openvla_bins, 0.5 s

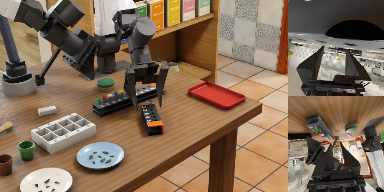R -159 -60 1374, 60 42 68, -58 -35 73, 26. L 12 24 1352, 20 89 -41, 97 -13 20, 66. Camera 1476, -2 -89 -45

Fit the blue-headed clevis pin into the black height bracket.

128 128 128 128 128 128 88 128 130 129 128 128 128 224
